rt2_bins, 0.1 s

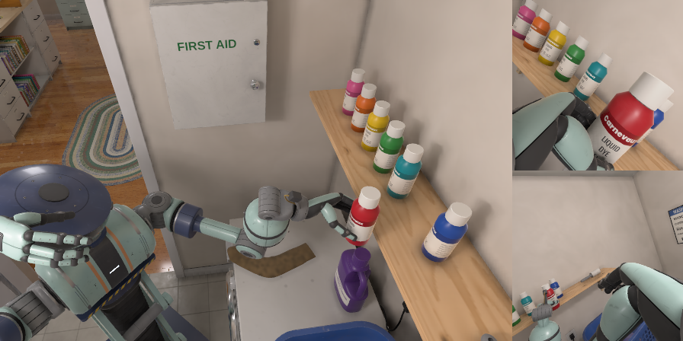R 276 -46 1645, 31 82 -48, 95 -21 24, 96, tips 15 -12 123, 21 106 124, 4 106 125, -13 107 122. L 666 394 1498, 93 2 -36, 3 -100 0, 50, tips 15 -13 125, 21 -78 126, 3 -78 125, -12 -78 121. Camera 773 -145 2161, -44 57 -70, 80 61 0

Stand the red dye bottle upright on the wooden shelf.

0 128 128 128 128 128 128 0 128 128 128 128 128 128 128 128 128 128 128 128 135 142 134 128 127 132 163 128 128 128 128 128 128 128 128 128 128 128 128
